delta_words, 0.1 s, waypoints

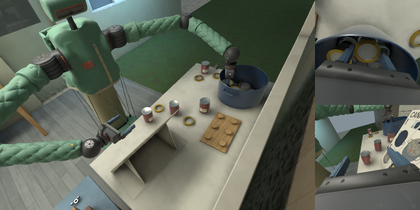R -264 629 538, 61 14 78, 78 0 -62, 110. L 383 730 898, 1 100 0, 26 0 97, 71. Base. Camera 1621, -10 70 71, 99 14 0

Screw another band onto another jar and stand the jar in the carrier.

R left 1 tipaway 0 L up 1 tipaway 0 open 10 B500500500
